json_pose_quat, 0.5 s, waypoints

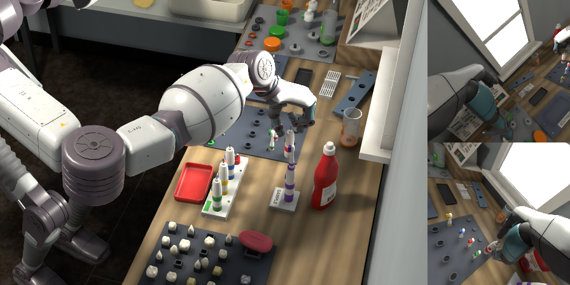R 700 246 94, 0 0 -100, 67 74 -1, 16, tips 21 33 153, 23 84 155, 9 54 92. L 513 653 318, 0 0 -100, -100 0 0, 119, tips 21 13 152, 30 -130 154, 6 -130 154. Camera 1278 -934 1269, -41 60 -68, 83 55 -2
{"right": {"position": [0.700, 0.246, 0.094], "rotation": [0.001, -0.359, -0.933, 0.003], "gripper": 0.016, "thumb": [0.021, 0.033, 0.153], "index": [0.023, 0.084, 0.155], "middle": [0.009, 0.054, 0.092]}, "left": {"position": [0.513, 0.653, 0.318], "rotation": [0.000, -0.707, 0.707, 0.000], "gripper": 0.119, "thumb": [0.021, 0.013, 0.152], "index": [0.030, -0.130, 0.154], "middle": [0.006, -0.130, 0.154]}}

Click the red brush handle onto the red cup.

{"right": {"position": [0.700, 0.247, 0.082]}, "left": {"position": [0.513, 0.652, 0.318]}}
